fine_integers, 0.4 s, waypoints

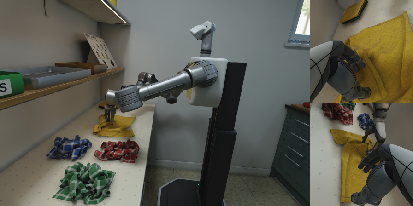R 509 -204 940, 0 0 -100, 49 87 0, 60, tips 12 13 134, 25 89 136, 6 89 136, -12 89 131. L 635 8 855, 0 1 -100, -48 88 1, 48, tips 13 -19 134, 25 -83 136, 6 -83 135, -11 -83 132. Base. Camera 250 1104 1313, 8 -96 -26, -99 -10 7
50876,-20376,93977,-7950,-30368,15,5982,1237,1282,13424,2512,8887,13553,614,8882,13571,-1156,8927,13126,63511,842,85531,7847,-30406,-88,4783,1338,-1885,13391,2494,-8300,13571,634,-8276,13539,-1137,-8329,13176,0,0,0

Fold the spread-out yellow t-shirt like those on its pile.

50881,-20363,93977,-7952,-30378,3,5995,1280,1260,13427,2514,8899,13554,615,8891,13572,-1154,8940,13127,63941,285,83080,7457,-30587,-22,4826,1352,-1871,13391,2491,-8293,13573,636,-8267,13542,-1141,-8311,13173,1,0,0
